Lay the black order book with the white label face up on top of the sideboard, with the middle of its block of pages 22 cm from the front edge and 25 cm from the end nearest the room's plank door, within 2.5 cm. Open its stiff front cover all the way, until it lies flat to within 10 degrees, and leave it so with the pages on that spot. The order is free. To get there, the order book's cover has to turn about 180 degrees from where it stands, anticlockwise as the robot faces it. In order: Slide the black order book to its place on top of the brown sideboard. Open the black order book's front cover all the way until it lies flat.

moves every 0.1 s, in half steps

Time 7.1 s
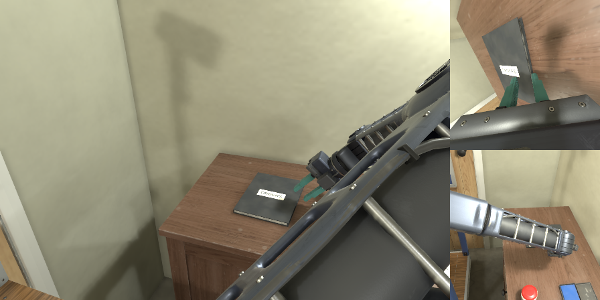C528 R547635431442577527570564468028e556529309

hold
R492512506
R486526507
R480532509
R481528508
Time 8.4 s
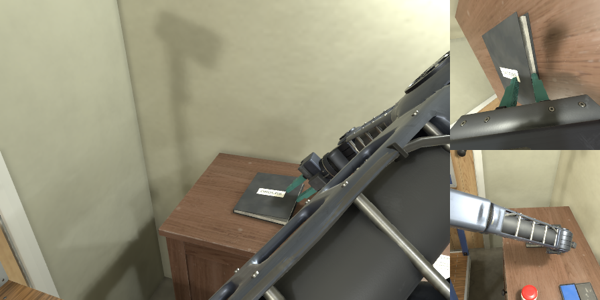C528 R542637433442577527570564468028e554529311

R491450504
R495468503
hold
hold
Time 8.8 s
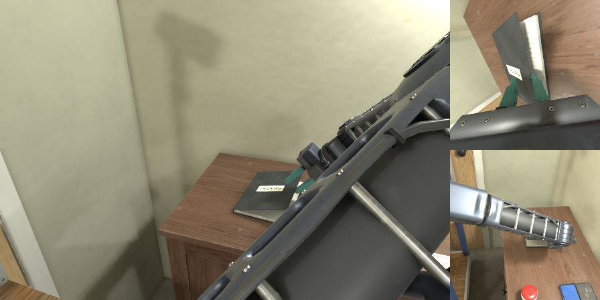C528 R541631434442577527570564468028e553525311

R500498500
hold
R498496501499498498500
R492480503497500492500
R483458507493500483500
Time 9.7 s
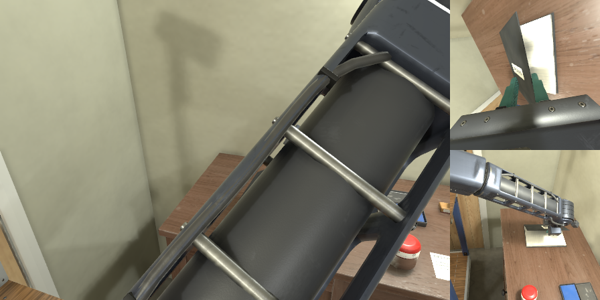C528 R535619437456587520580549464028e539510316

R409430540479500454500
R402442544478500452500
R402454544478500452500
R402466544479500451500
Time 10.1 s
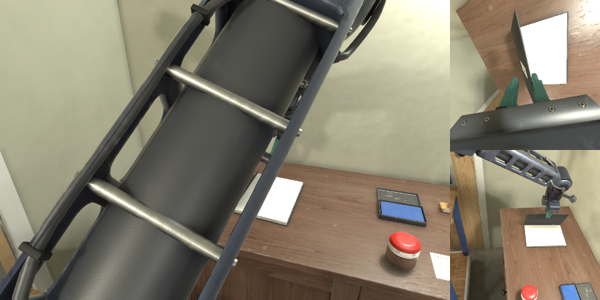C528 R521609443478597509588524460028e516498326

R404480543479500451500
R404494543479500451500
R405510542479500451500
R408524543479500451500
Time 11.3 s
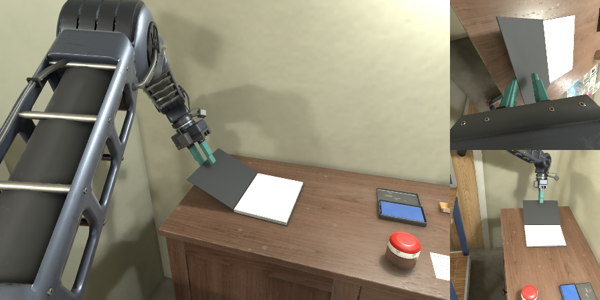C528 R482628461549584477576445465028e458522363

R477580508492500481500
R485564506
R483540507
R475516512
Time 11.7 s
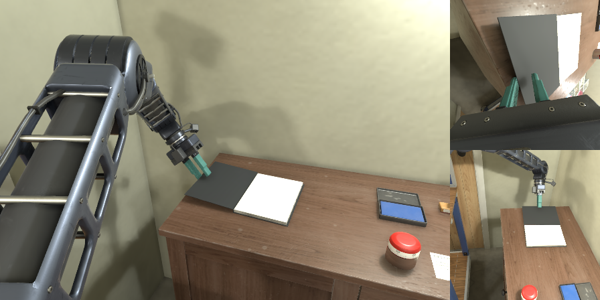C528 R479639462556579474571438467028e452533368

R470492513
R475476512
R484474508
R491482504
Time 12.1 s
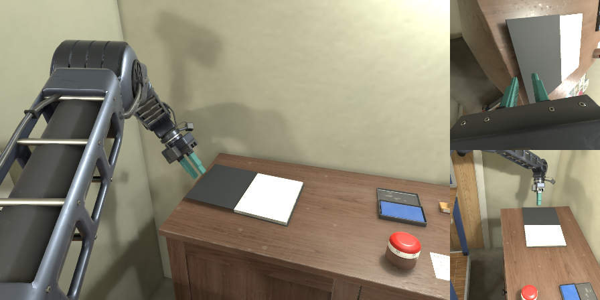C528 R475637464556579474571438467028e450534368

R496492501
hold
hold
hold
R498478501504500509540
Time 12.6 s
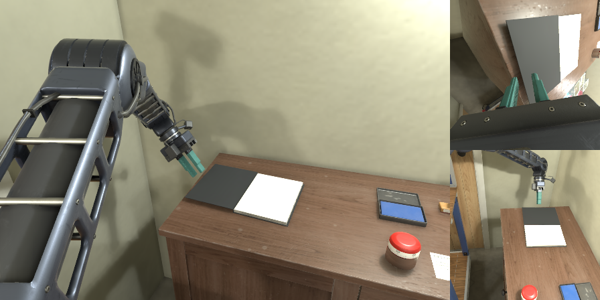C528 R474636464556579474571438467028e449534368

R497454502508500519540
R495424503515500529540
R495408503516500535540
R491398504519500538540
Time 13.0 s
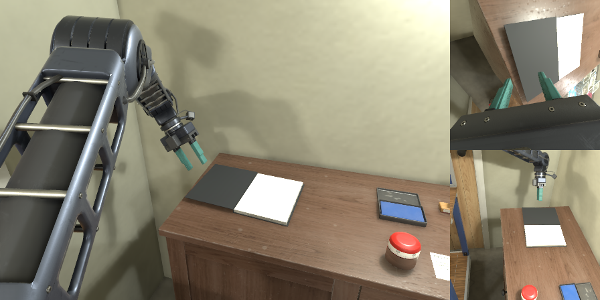C528 R473628465546586479578449464064e455524364

R492398503517500539540
R491410504516500535528
R492426503512500528500
R495452503508500519500
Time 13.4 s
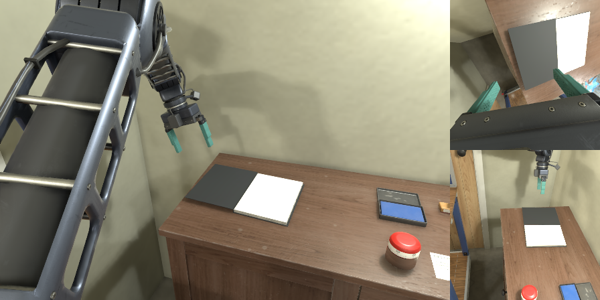C528 R472613465529595487586468461110e463512357

hold
R500490500
hold
hold
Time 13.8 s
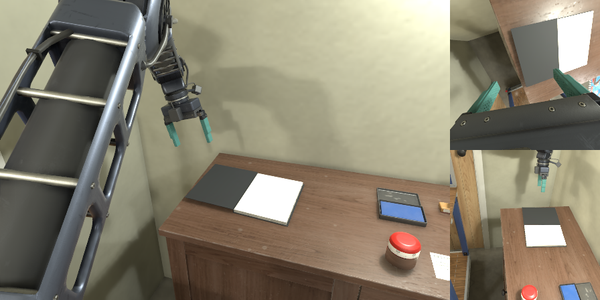C528 R472610465525596488587472460110e466510355

hold
hold
hold
hold
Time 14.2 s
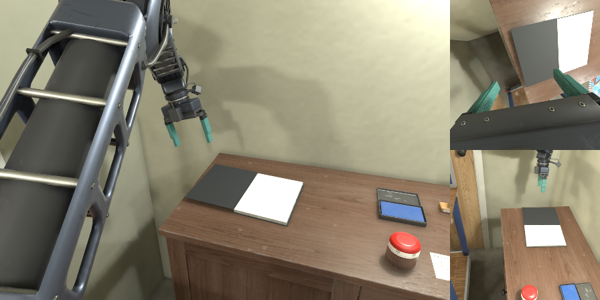C528 R472610465525596488587472460110e466510355

hold
hold
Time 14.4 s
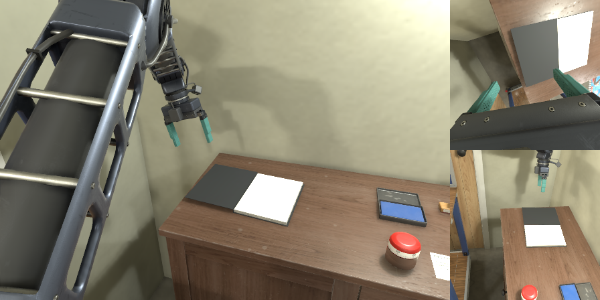C528 R472610465525596488587472460110e466510355

hold
hold
hold
hold
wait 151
done
